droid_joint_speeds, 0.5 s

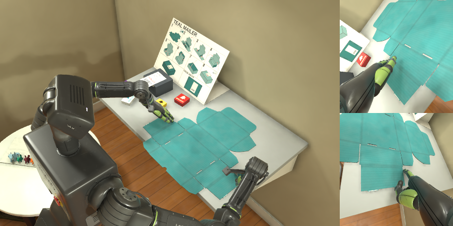R joints 48 34 -37 70 60 -82 -34, 551 -274 813, -19 -23 -95, 60 74 -30, 0, tips 32 83 87, 29 147 92, 5 40 64, -9 37 58, -21 38 55. L joints 56 49 -65 92 60 -71 22, 506 255 823, -29 11 -95, -91 29 30, 28, tips 55 -104 74, 26 -141 100, 5 -153 102, -17 -144 98, -40 -122 87. Torso joints 413. Base. Camera -168 -710 2047, 45 55 -70, 77 -64 -1

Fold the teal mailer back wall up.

[-0.35, 0.23, 0.14, 0.59, 0.02, -0.04, 0.24, 1.00, 0.000, 0.000, 0.000, -0.012, -0.016, 0.021, 0.000, 0.000, 0.000, 0.000, 0.000, 0.000, 0.000, 0.000, 0.000, -0.13, 0.27, -0.05, 0.48, -0.07, 0.03, 0.27, 0.70, 0.000, 0.000, 0.000, 0.000, 0.000, 0.000, 0.000, -0.004, -0.004, 0.000, 0.000, 0.000, 0.000, 0.000, 0.000, 0.002, 0.000, 0.000, 0.000]
